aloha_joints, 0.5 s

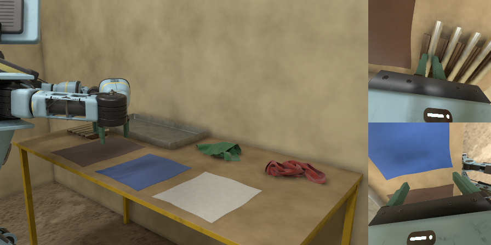R joints 111 62 -83 119 88 -93 -33, 438 -287 931, 0 0 -100, -100 -1 0, 110. L joints 105 15 -85 56 80 -85 42, 638 135 832, 0 0 -100, -2 100 0, 16. Torso joints 406. Base. Camera -407 -1411 1366, 73 64 -26, 66 -75 1
[1.835, 0.266, -1.492, 0.972, 1.396, -1.483, 0.727, 0.14, 1.935, 1.074, -1.444, 2.085, 1.543, -1.624, -0.577, 1.00, 0.406, 0.000, 0.000, 0.000]

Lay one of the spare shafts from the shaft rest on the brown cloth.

[1.877, 0.294, -1.462, 1.080, 1.416, -1.551, 0.727, 0.07, 1.935, 1.074, -1.444, 2.086, 1.543, -1.624, -0.576, 1.00, 0.406, 0.000, 0.000, 0.000]
